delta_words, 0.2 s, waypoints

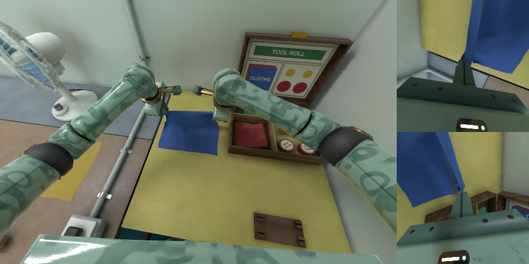R 76 449 410, -1 91 40, 13 -40 91, 2. L -132 455 437, 13 92 38, -15 39 -91, 1. Base. Head 3 54. Camera 1328, 0 81 58, 100 0 0

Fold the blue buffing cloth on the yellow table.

R left 1 down 8 near 7 tipaway 1 open 3 L down 8 near 5 tipnear 3 ccw 1 close 1 B500500500 E501500
